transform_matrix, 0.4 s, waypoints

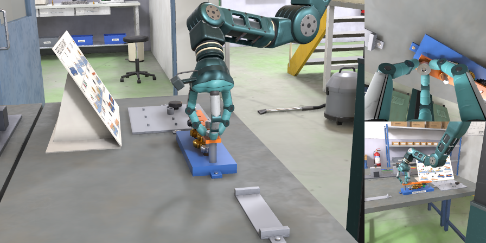R 546 97 97, 0 0 -100, -31 -95 0, 24, tips 0 -22 153, 15 9 152, -18 10 153. Camera 1050 1047 429, -40 -87 -28, -91 42 -2
matrix: 0.952 -0.305 -0.002 0.546 -0.305 -0.952 -0.003 0.097 -0.001 0.003 -1.000 0.097; gripper: 0.024; thumb: 0.000 -0.022 0.153; index: 0.015 0.009 0.152; middle: -0.018 0.010 0.153

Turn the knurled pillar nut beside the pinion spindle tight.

matrix: 0.952 -0.305 -0.002 0.545 -0.305 -0.952 -0.003 0.095 -0.001 0.004 -1.000 0.106; gripper: 0.037; thumb: 0.000 -0.027 0.152; index: 0.023 0.013 0.151; middle: -0.023 0.014 0.152
